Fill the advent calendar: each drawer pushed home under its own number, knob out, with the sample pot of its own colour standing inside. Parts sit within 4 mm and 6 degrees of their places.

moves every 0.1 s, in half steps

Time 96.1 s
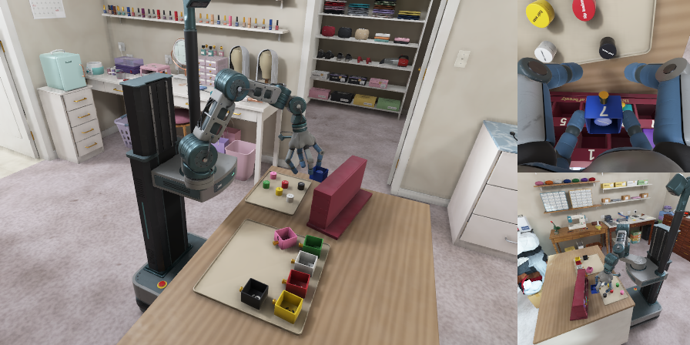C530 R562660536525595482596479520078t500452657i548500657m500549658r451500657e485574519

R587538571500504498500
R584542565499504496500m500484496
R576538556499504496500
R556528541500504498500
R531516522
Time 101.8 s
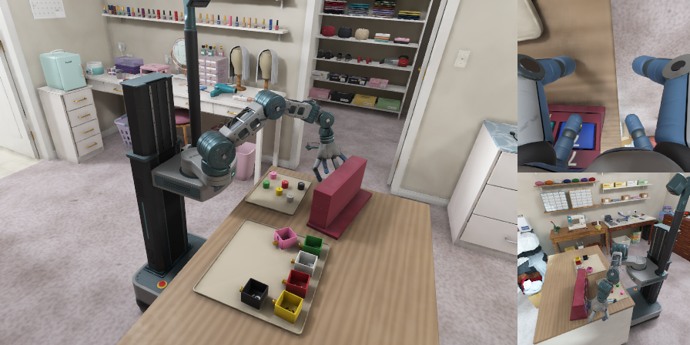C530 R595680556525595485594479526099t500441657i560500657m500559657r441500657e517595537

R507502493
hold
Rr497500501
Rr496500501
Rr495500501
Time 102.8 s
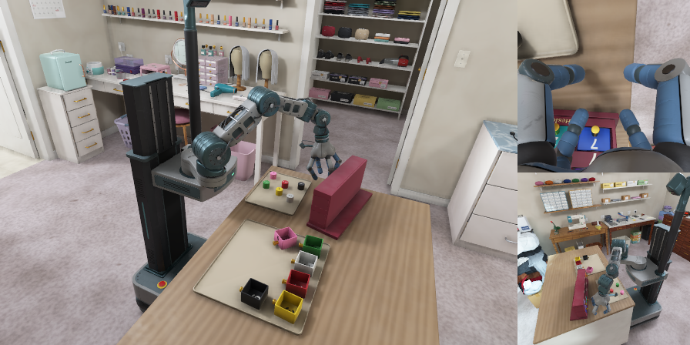C530 R583677552519598489595484527067t500457657i545500657m500544657r457500658e511591532

R407476444511494521500t500510500i488500500m500489500r506500500
R405476443511494523500t500505500i495500500m500496500r505500500
R410476446511494523500t500503500i495500500m500496500r503500500
R425480454511494519500t500503499i496500499m500497499r506500499e453480452
R447486467508496515500t500501500i498500500m500498500r502500500
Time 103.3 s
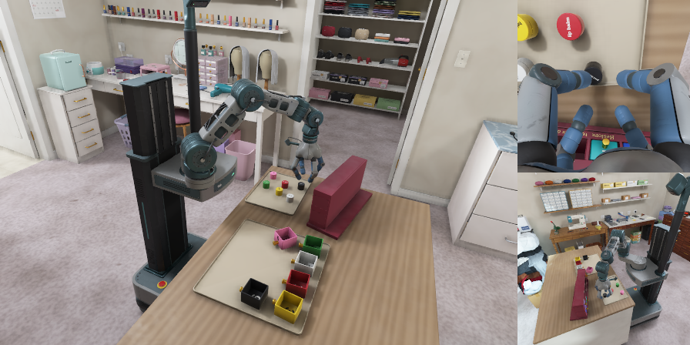C530 R561671539503600499595497531050t500466657i535500657m500535657r466500657e496581517

R469494480505498509500t500504499i494500498m500495499r506500498
R487498492t500499501i500500501m500500501r499500501
Rm500500501
Ri502500501r497500501
Rt500499500
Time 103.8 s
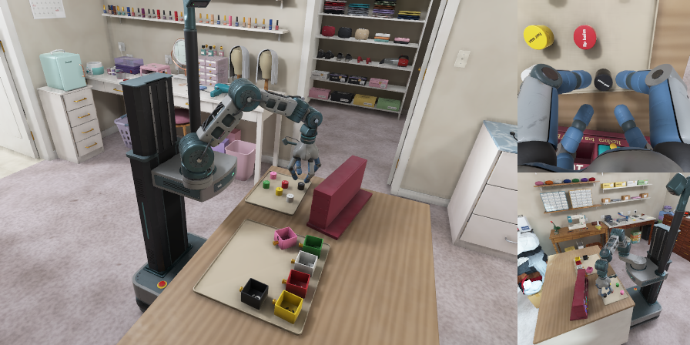C530 R558671537500600500595500532050t500466658i534500658m500534658r466500658e494580514

R500502500t500506500i495500500m500495500r506500500
R500516500t500506500r506500500
R500532500i495500500m500495500
R500534500500502502500t500506500i495500500m500495500r506500500
R498528498i495500500m500495500
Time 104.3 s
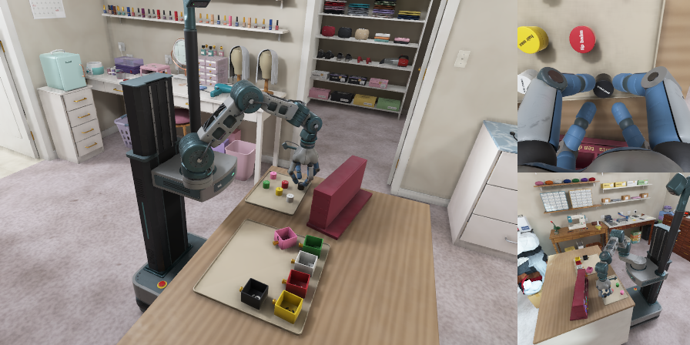C530 R558676537499600500595500531036t500473658i528500658m500528658r473500658e496582515

R498516498500500500500t500503499i496500499m500496499r504500499
Rt500506498i491500497m500491497r509500497
Rt500501500i499500500m500499500r501500500
Rt500504501i497500501m500497501r504500501
Rt500503501i498500501m500498501r502500501
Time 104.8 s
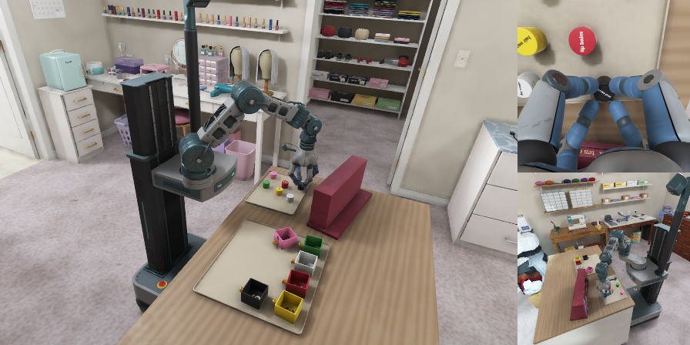C530 R558678537500600500595500531026t500478658i523500657m500523657r478500657e496583515

Rt500505500r504500500
Rt500506500i495500500m500495500r505500500
Rt500505500r505500500
Rt500499500i496500500m500496500
Rt500499499i495500500m500495500r499500500
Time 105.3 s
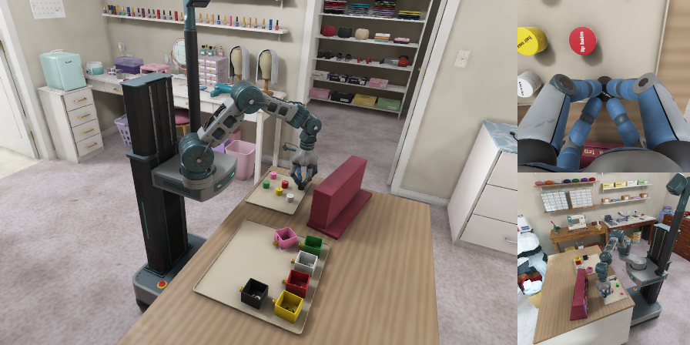C530 R558677537500600500595500531016t500483658i518500658m500518657r484500658e496582515

Ri495500500m500495500r499500500
R500502500i495500500m500495500
Ri495500500m500495500
Ri499500499m500499499r501500499
Rt500503499i494500497m500495497r506500498
Rt500505498i492500495m500492495r508500496
Rm500492496
hold
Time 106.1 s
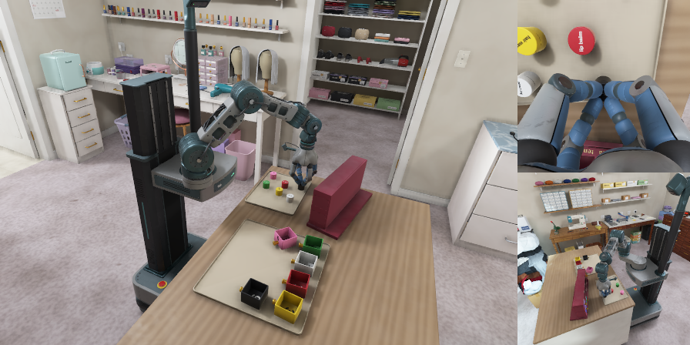C530 R558677537500600500595500531010t500485656i514500657m500514657r485500657e496582515

Rt500502499
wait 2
R499490496
R496476488
R487464463
R475462435498500500500
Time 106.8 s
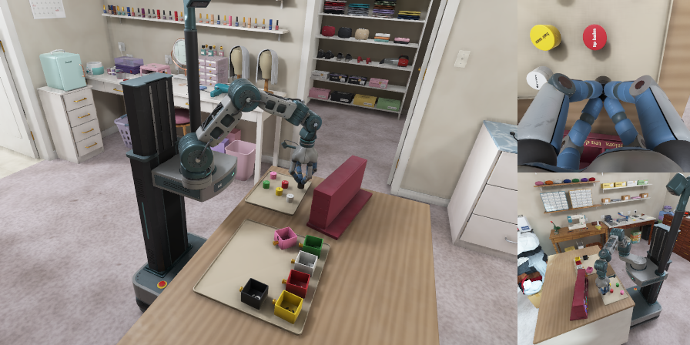C530 R557673534500600500595500531010t500484656i514500657m500514657r485500657e493580513

R467462410
R464466398
R463470390e446486457
R462474388
R461478390
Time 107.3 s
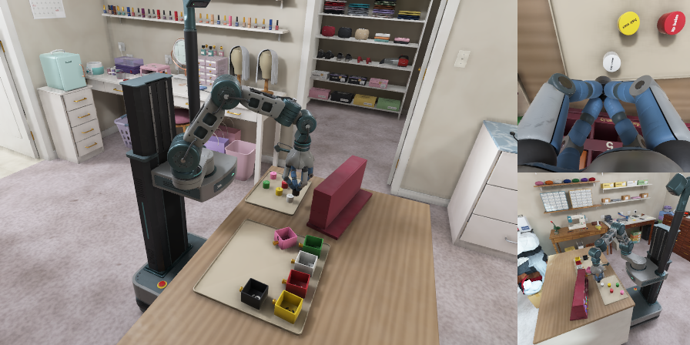C530 R547664504500600500595500531010t500484656i514500657m500514657r485500657e480575502

R461486390
R462494388
R462498386
R462500386
R460502386
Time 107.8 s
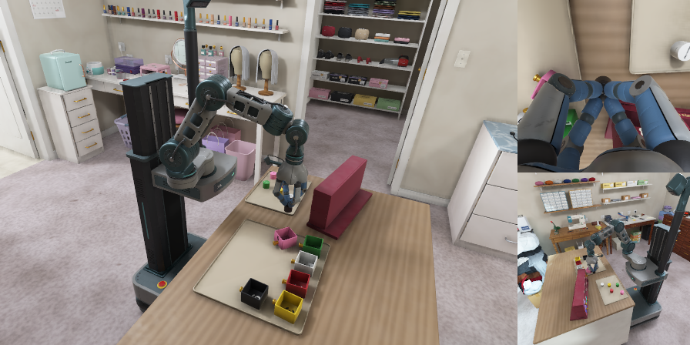C530 R537663474500600500595500532010t500484656i514500657m500514657r485500657e471573492

R460504386e483514462
R460504386
R460504386
R462504388
R462506388
